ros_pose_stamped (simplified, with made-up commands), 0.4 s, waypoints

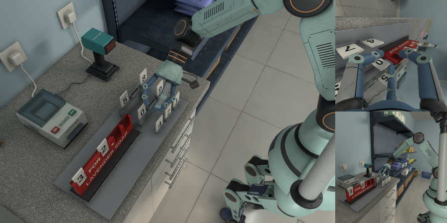R 408 334 129, -15 76 -64, 36 64 68, 39, tips 0 -28 147, 24 14 146, -24 14 147. Base. Camera 37 693 831, 38 -43 -82, -73 -68 2
pose: {position: {x: 0.4078, y: 0.3338, z: 0.1292}, orientation: {x: -0.138, y: -0.894, z: -0.401, w: 0.145}}
gripper: {position: 0.0393}
thumb: {thumb_x: 0.0000, thumb_y: -0.0276, thumb_z: 0.1466}
index: {index_x: 0.0239, index_y: 0.0137, index_z: 0.1465}
middle: {middle_x: -0.0239, middle_y: 0.0143, middle_z: 0.1466}
base: {forward: 0.0000, left: 0.0000, turn_left: 0.000}

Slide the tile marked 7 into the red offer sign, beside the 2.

pose: {position: {x: 0.4013, y: 0.2466, z: 0.1180}, orientation: {x: -0.128, y: -0.901, z: -0.389, w: 0.145}}
gripper: {position: 0.0394}
thumb: {thumb_x: 0.0000, thumb_y: -0.0272, thumb_z: 0.1465}
index: {index_x: 0.0246, index_y: 0.0138, index_z: 0.1465}
middle: {middle_x: -0.0244, middle_y: 0.0144, middle_z: 0.1466}
base: {forward: 0.0000, left: 0.0001, turn_left: 0.000}
